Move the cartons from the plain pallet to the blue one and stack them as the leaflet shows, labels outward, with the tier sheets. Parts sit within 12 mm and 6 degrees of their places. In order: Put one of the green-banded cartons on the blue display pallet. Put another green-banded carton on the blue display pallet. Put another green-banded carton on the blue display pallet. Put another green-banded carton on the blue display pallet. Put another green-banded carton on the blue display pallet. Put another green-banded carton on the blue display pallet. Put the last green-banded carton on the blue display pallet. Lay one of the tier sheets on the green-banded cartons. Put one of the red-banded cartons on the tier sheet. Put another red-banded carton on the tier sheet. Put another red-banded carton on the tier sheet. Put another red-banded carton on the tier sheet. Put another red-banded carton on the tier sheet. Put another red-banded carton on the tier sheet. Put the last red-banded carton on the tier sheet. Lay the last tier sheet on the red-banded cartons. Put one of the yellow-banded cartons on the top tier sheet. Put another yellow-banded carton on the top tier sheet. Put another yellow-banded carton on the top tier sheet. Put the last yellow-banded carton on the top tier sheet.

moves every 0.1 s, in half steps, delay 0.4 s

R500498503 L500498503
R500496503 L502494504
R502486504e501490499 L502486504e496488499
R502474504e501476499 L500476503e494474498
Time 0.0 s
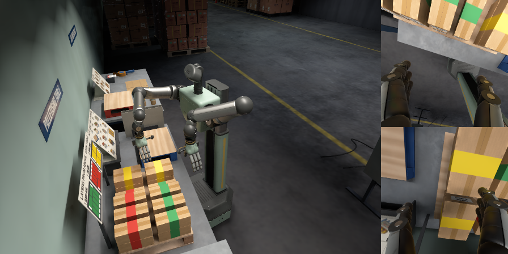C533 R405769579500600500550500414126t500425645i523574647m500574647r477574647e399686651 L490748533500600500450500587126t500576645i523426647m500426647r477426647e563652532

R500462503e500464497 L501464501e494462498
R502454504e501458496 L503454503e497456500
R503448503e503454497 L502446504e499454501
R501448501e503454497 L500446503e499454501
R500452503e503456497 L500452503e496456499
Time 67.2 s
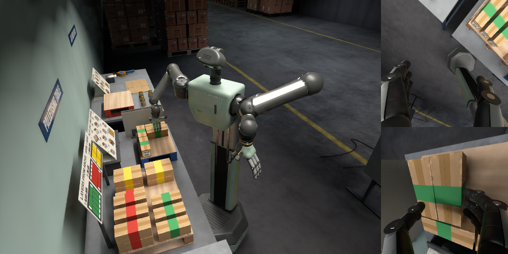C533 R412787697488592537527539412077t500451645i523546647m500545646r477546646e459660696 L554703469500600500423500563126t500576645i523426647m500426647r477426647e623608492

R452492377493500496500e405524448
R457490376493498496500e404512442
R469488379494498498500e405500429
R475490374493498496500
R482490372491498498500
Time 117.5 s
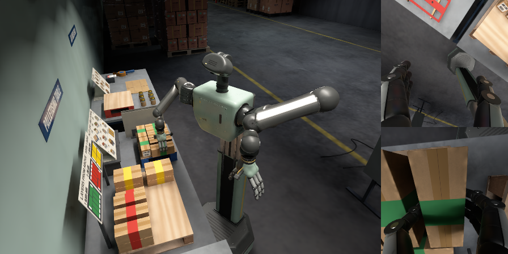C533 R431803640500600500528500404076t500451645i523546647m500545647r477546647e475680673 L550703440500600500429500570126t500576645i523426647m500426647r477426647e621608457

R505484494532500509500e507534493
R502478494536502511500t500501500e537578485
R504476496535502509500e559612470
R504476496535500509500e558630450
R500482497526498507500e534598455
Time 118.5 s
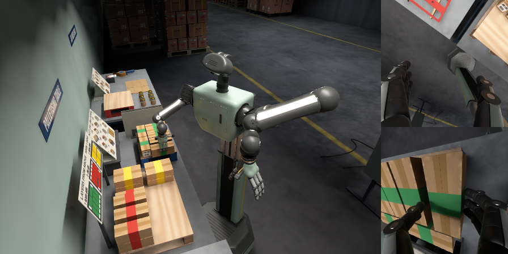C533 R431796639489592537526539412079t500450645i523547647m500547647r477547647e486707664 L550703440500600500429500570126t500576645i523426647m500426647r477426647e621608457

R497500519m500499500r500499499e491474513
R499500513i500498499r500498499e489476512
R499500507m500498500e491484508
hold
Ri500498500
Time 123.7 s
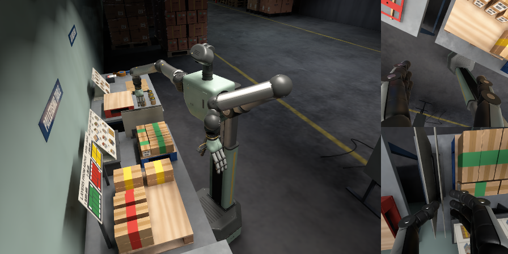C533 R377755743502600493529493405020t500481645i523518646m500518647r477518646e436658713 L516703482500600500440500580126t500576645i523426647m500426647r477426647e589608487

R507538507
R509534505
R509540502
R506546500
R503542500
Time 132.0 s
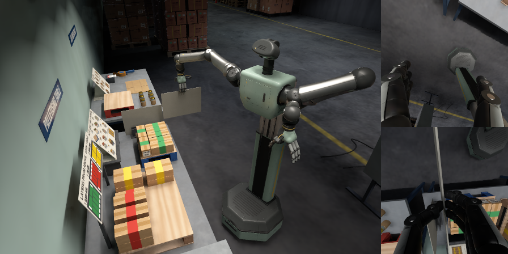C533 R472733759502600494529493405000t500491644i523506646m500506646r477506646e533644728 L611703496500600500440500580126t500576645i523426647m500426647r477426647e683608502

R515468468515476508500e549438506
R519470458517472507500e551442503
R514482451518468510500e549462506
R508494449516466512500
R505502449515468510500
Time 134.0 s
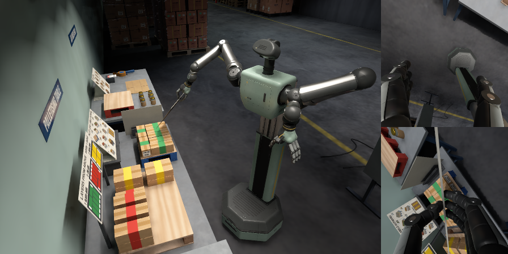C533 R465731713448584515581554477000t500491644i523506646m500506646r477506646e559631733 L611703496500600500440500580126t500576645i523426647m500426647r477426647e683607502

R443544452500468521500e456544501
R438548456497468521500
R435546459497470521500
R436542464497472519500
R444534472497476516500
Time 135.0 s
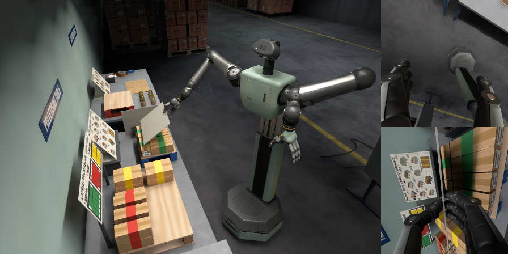C533 R435749688423561479558580516000t500491644i523506646m500506646r477506646e536652730 L610703496500600500440500580126t500576645i523426647m500426647r477426647e683608502

R505524507
R509554514500502500500
R521568516
R531570517
R536570513
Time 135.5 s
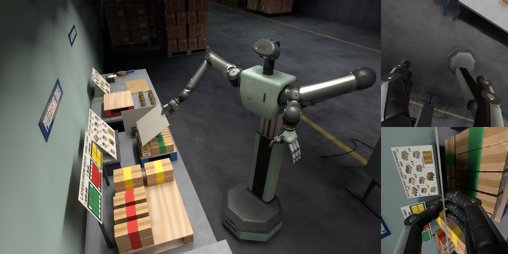C533 R433751687422558476556581517000t500491644i523506646m500506646r477506646e534653729 L611703496500600500440500580126t500576645i523426647m500426647r477426647e683608502

R539572510
R533574508
R526576507
R520576504t500522488i500487494m500485493
R517578502
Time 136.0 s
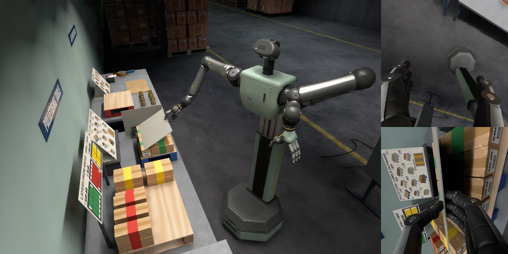C533 R439770691422559477556581517000t500491644i523506646m500506647r477506646e525661725 L611703496500600500440500580126t500576645i523426647m500426647r477426647e683608502

R511566502
R509550502501502499500t500521489i500486493m500484492
R507526501
hold
Rt500520489i500485492m500483491r500485493
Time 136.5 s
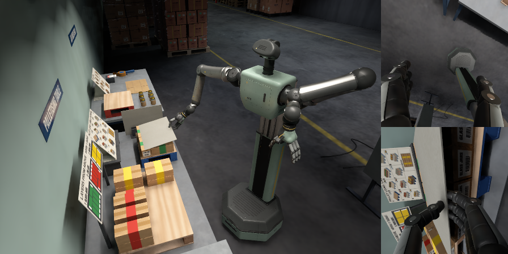C533 R445791693422558476556581517000t500492643i523507647m500507647r477507646e515677715 L610703496500600500440500580126t500576645i523426647m500426647r477426647e683608502

hold
Rt500515492i500488494m500487493r500489495
Rt500505498i500496498m500495498r500496498
Rt500499500i500501500m500501500r500501500
hold
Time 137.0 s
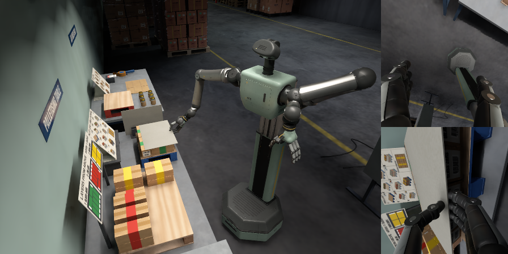C533 R445796693422559477556581516000t500492643i523507647m500507647r477508647e514680714 L611703496500600500440500580126t500576645i523426647m500426647r477426647e683608502

Rt500499500
Rt500499500i500500499m500500499r500500499
Rt500496500i500502499m500502499r500502499
Rt500491501i500508499m500508499r500507499
Rt500486502i500511499m500511499r500510500
Ri500509499m500508499r500508500
Rt500494501i500504500m500504500r500503500
Rt500500501
Rt500502500i500499500m500499500
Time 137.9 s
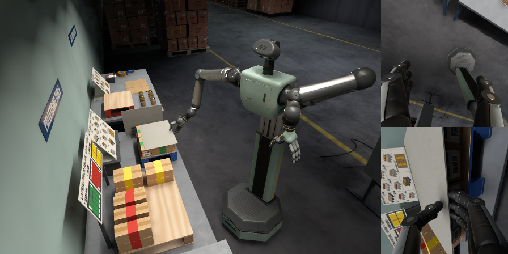C533 R445796693422559477557581517013t500485644i523515647m500515647r477515646e514680714 L611703496500600500440500580126t500576645i523426647m500426647r477426647e683608502

hold
Ri500499500
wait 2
R537494501
R571492504
R576496511
R563504513
R533520508
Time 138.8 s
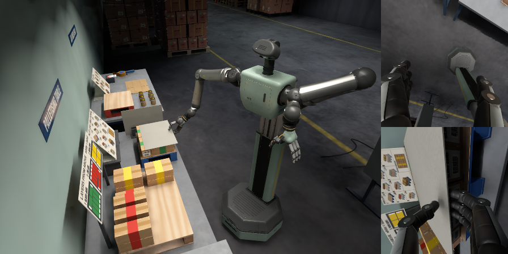C533 R446796693422559477557581517020t500480645i523518646m500518647r477518646e514680714 L611703496500600500440500580126t500576645i523426647m500426647r477426647e683608502

R509532502
R486526495
R470512492
R462502488
R464498489
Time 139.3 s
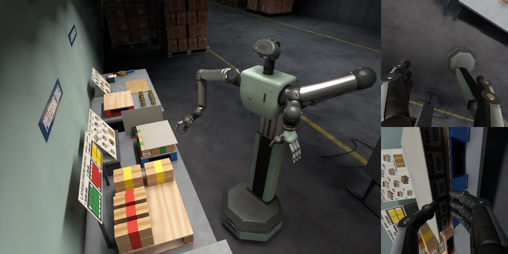C533 R461800695423559477557581517020t500480645i523518647m500518647r477518646e516683714 L611703496500600500440500580126t500576645i523426647m500426647r477426647e683608502

R468496491
R474496490
R483498493
R490498496
hold
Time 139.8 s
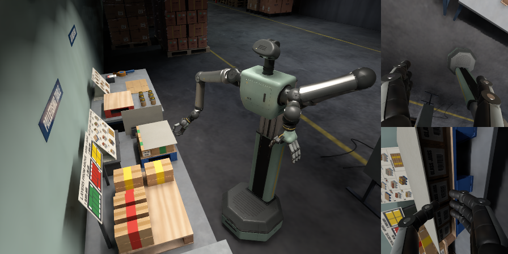C533 R451801692422559477556581517020t500481645i523518647m500518647r477518646e514685712 L611703496500600500440500580126t500576645i523426647m500426647r477426647e683608502

hold
hold
R514472502t500496500i500504500m500504500r500504500
R524444503500498500500t500492500i500507500m500507500r500507500
R523424483502492494500t500489500i500510500m500510500r500510500
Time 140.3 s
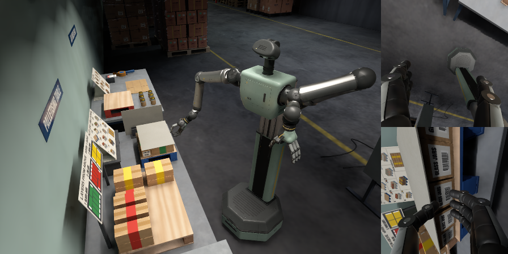C533 R448801691422559477557581517020t500481645i523518647m500518647r477518646e514685711 L611703496500600500440500580126t500576645i523426647m500426647r477426647e683608502

R521418452505482488500t500488500i500512500m500512500r500511500
R518436417507472483500t500487500i500512500m500512500r500512500
R518456393510464477500t500487500i500512500m500512500r500512500
R517468381511460475500t500487500i500512500m500512500r500513500
R518470380514458475500t500487500i500512500m500513500r500513500
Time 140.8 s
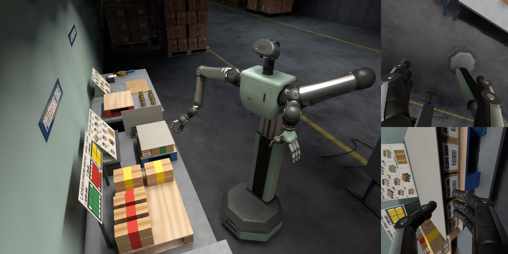C533 R452790689425562475558579520034t500473645i523525647m500525647r477525647e517674718 L611703496500600500440500580126t500576645i523426647m500426647r477426647e683608502

R520472378517458475500t500489500i500510500m500510500r500510500
R520474384518460476500
R518472380519460479500t500496500
R518472380522462482500
R518472377524460482500
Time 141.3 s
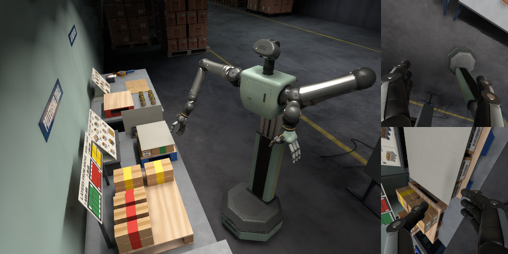C533 R458779656454580462561560552072t500455645i523544647m500544647r477545647e521662722 L611703496500600500440500580126t500576645i523426647m500426647r477426647e683608502

R518474380526460483500
R518474377526460486500
R520474378526462489500e420530367
R521474377528462490500
R521474377528462493500
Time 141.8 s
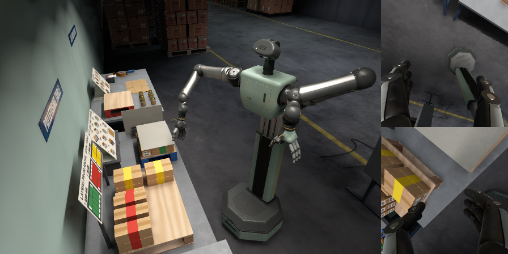C533 R464772624482593468544537582078t500451645i523547647m500547647r477547647e506672707 L611703496500600500440500580126t500576645i523426647m500426647r477426647e683608502

R521476383528464495500e451494329
R522478394525466496500e466464333
R516480418520474499500e482458361
R511484443514482502500e495468400
R507492474507490501500e499482443
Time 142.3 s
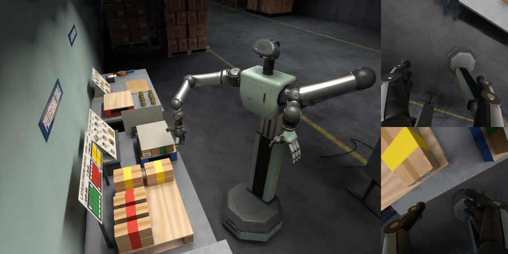C533 R469766592499599488514512598078t500451645i523547647m500547647r477547647e489676668 L611703495500600500440500580126t500576645i523426647m500426647r477426647e684608502

R504498496
hold
R500500503
R499500501500500500500
hold
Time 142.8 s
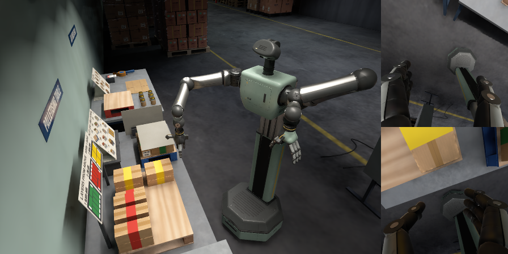C533 R472763578500600500499500600078t500451645i523547647m500547647r477547647e487669646 L611703495500600500440500580126t500576645i523426647m500426647r477426647e684608502

B502499501
R503498503 B506498503
B513495505
B521492508
B528490511
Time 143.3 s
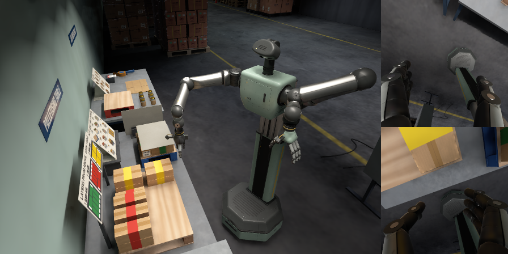C533 R471763578500600500499500600078t500451645i523547647m500547647r477547647e487669646 L611703495500600500440500580126t500576645i523426647m500426647r477426647e684608502

B534488514
B540486516
B545484519
B548483520
B552481522
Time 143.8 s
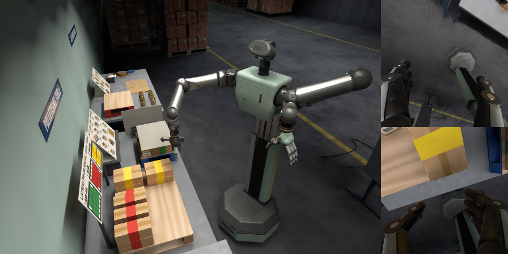C533 R460763569500600500496500600078t500451645i523547647m500547647r477547647e474669636 L602703491500600500437500578126t500576645i523426647m500426647r477426647e675608500

B555480523
B556480523
B556481523
B558480524
B556481524
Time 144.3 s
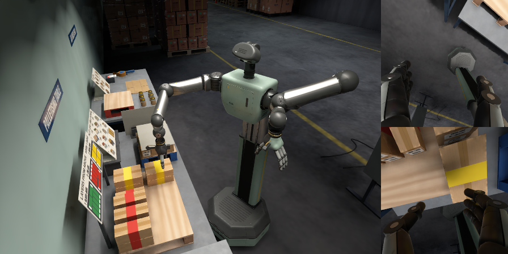C533 R438763547500600500488500599078t500451645i523547647m500547647r477547647e445669615 L586703480500600500431500572126t500576645i523426647m500426647r477426647e657608495

B553481522
B549482520
B546484519
B542485518
B536487515
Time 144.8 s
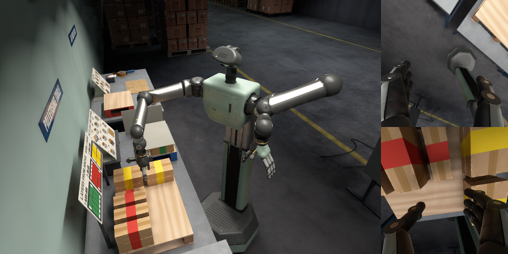C533 R414764520500600500479500598078t500451645i523547647m500547647r477547647e416669589 L567703466500600500425500566126t500576645i523426647m500426647r477426647e638608488

B530489512
B523492510
B517494507
B509496504
hold
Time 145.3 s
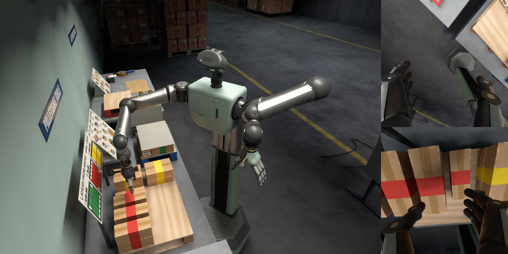C533 R400764501500600500474500596078t500451645i523547647m500547647r477547647e399669572 L556703457500600500421500562126t500576645i523426647m500426647r477426647e626608483

hold
hold
hold
hold
hold
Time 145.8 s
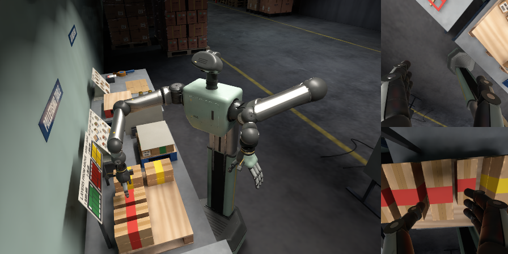C533 R396763495500600500472500596078t500451645i523547647m500547647r477547647e392669565 L553703454500600500420500560126t500576645i523426647m500426647r477426647e621608481

hold
hold
hold
R508514491500498500500e507502480
R512532481e514502467
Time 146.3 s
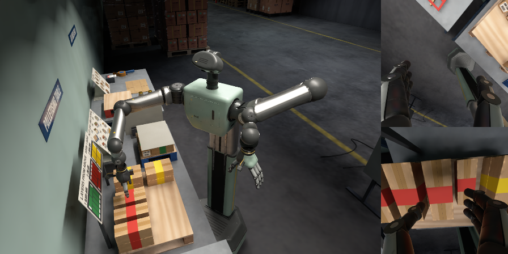C533 R396764495500600500472500596078t500451645i523547647m500547647r477547647e392669564 L552703453500600500420500560126t500576645i523426647m500426647r477426647e621608480

R509542484e514510469
R502548494
R502554504
R500554506
R500544503
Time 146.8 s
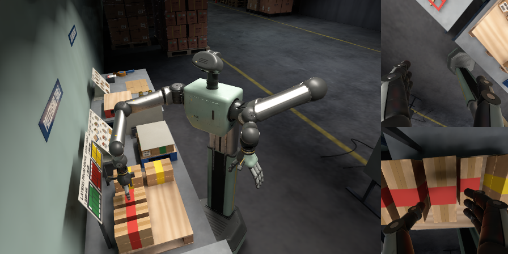C533 R397769492500600500471500596078t500451645i523547647m500547647r477547647e394670560 L553703454500600500420500560126t500576645i523426647m500426647r477426647e621608480

R501534501
R501518501
hold
hold
hold
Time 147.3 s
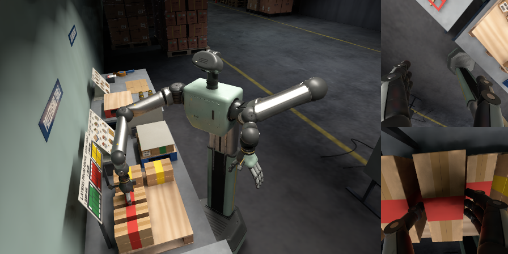C533 R397782492500600500471500596078t500451645i523547647m500547647r477547647e396677557 L553703454500600500420500560126t500576645i523426647m500426647r477426647e621608480

hold
R500498503
R499498504
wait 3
Rt500504500i500497500m500497500r500497500
Rt500506500i500495500m500495500r500495500
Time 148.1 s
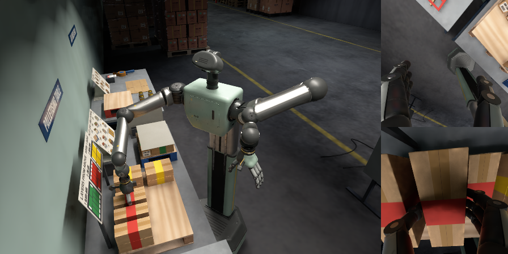C533 R397783492500600500471500596078t500451645i523547647m500547647r477547647e396677558 L553703454500600500420500560126t500576645i523426647m500426647r477426647e621608480

hold
Ri500495500m500495500r500495500
Rt500498500i500495500m500495500r500495500
Rt500506500i500497500m500497500r500497500
Rt500514499i500494500m500494500r500494500
Rt500522497i500492499m500492499r500492499
Rt500520497
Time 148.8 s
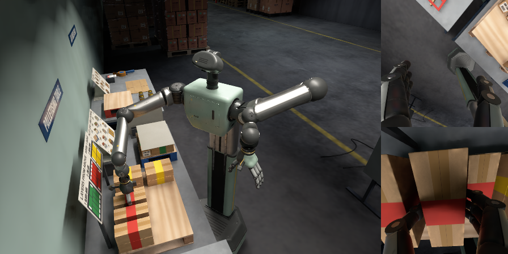C533 R397783492500600500471500596070t500455645i523542647m500542647r477542647e396677558 L553703454500600500420500560126t500576645i523426647m500426647r477426647e621608480

Rt500521497i500489499m500489499r500489499
Rt500520497
Rt500519497
Rt500518497i500490499m500490499r500490499
R500482503i500491499m500491499r500491499
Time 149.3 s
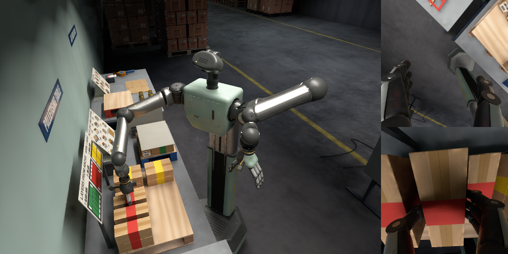C533 R397783492500600500471500596066t500457645i523541647m500541647r477541647e396677558 L553703454500600500420500560126t500576645i523426647m500426647r477426647e621608480

R499454504t500517498
R493430523500508500500
R487420560500522500500
R480430592500534500500
R474448613500544500500
R475466625500548500500
R477478629500550500500
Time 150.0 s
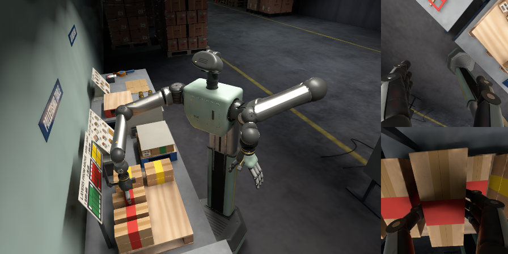C533 R396775494500600500473500596066t500457645i523541647m500541647r477541647e394673561 L552703453500600500420500560126t500576645i523426647m500426647r477426647e621608480

R479488629501550499500
R482494626501548499500
R486494627500550500500
R489496627500550500500
R493496628501550499500
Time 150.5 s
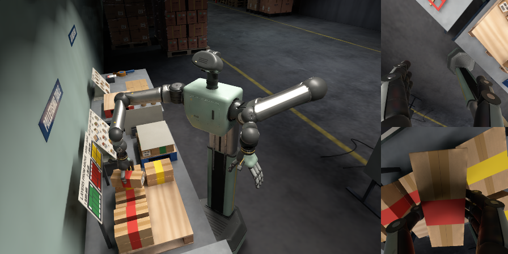C533 R390763527499600500517500599066t500457645i523541647m500541647r477541647e387667599 L552703454500600500420500560126t500576645i523426647m500426647r477426647e621608480

R496496631501550499500
R499496628500550500500
R501496629500550500500
R503496629501550499500e571486601 Le496498499
R509496626501550499500e576490592
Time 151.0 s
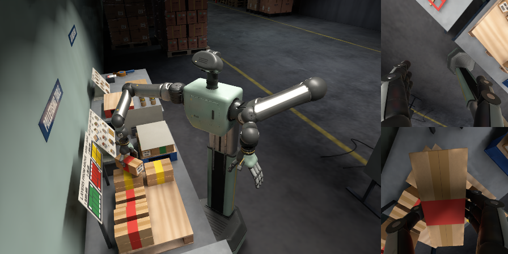C533 R386763561500600500560500580066t500457645i523541647m500541647r477541647e395665632 L552703454500600500420500560126t500576645i523426647m500426647r477426647e621608480

R513498624501552501500e583488584
R515502628501552501500e590484580
R517504625500550500500e592486571
R522504623500548500500e591488557
R523506625500550500500e591486551
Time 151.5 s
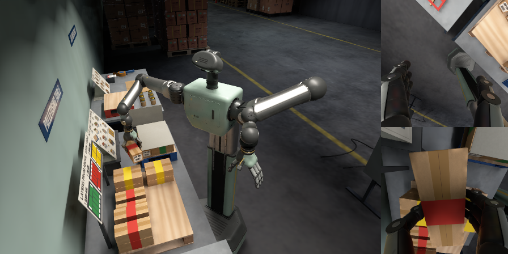C533 R386763593500600500588500548066t500457645i523541647m500541647r477541647e411662655 L552703454500600500420500560126t500576645i523426647m500426647r477426647e621608480

R526506625501550501500e589488541 Le500500497
R527506620501550501500e581484532
R533508623501550499500e584492529
R534504624500550500500e579492522
R537506618500548500500e573500517
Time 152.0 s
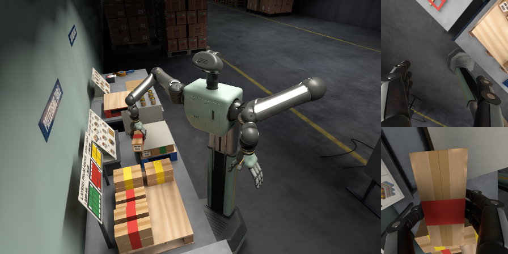C533 R391765630500600500600500497066t500457645i523541647m500541647r477541647e440657675 L552703454500600500420500560126t500576645i523426647m500426647r477426647e620607480

R540508621501550501500e564492512
R542508618501550501500e540464503
R545506615500548500500e514446496
R543506605500544500500e497444492
R535508587501536501500e491460492
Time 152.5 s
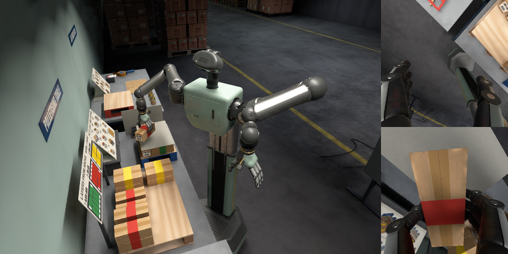C533 R400769663501600500587499452066t500457645i523541647m500541647r477541647e460656680 L552703454500600500420500560126t500576645i523426647m500426647r477426647e621608480

R528512565501526501500e488484495
R518510537501516501500e491496498
R508504515e496496499
hold
hold
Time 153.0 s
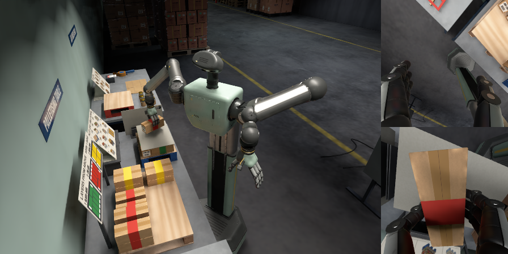C533 R410772691500600500562500421066t500457645i523541647m500541647r477541647e461645679 L552703454500600500420500560126t500576645i523426647m500426647r477426647e621608480

hold
hold
hold
R504494498
hold
